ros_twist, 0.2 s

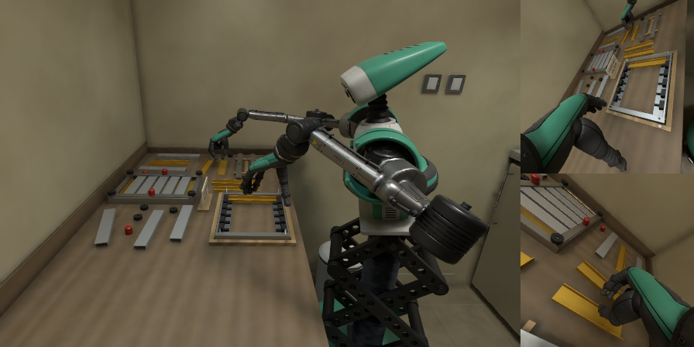R 695 -299 56, 1 1 -100, 96 27 1, 15, tips 15 32 124, 24 62 125, 6 61 125, -10 40 66, -21 39 60. L 330 307 194, -1 0 -100, -88 48 1, 96, tips 15 12 123, 21 -106 124, 4 -106 125, -13 -107 122, -28 -104 102. Base. Camera 176 1074 573, 21 -90 -38, -97 -24 3

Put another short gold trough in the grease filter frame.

right_twist: {linear: {x: -0.002, y: 0.004, z: -0.094}, angular: {x: 0.00, y: 0.00, z: 0.00}}
right_gripper: {position: 0.015}
right_thumb: {thumb_x: 0.000, thumb_y: 0.000, thumb_z: 0.000}
right_index: {index_x: 0.000, index_y: 0.000, index_z: 0.000}
right_middle: {middle_x: 0.000, middle_y: 0.000, middle_z: 0.000}
right_ring: {ring_x: 0.000, ring_y: 0.000, ring_z: 0.000}
right_little: {little_x: 0.000, little_y: 0.000, little_z: 0.000}
left_twist: {linear: {x: 0.000, y: 0.000, z: 0.000}, angular: {x: 0.00, y: 0.00, z: 0.00}}
left_gripper: {position: 0.096}
left_thumb: {thumb_x: 0.000, thumb_y: 0.000, thumb_z: 0.000}
left_index: {index_x: 0.000, index_y: 0.000, index_z: 0.000}
left_middle: {middle_x: 0.000, middle_y: 0.000, middle_z: 0.000}
left_ring: {ring_x: 0.000, ring_y: 0.000, ring_z: 0.000}
left_little: {little_x: 0.000, little_y: 0.000, little_z: 0.000}
cmd_vel: {linear: {x: 0.000, y: 0.000}, angular: {z: 0.00}}
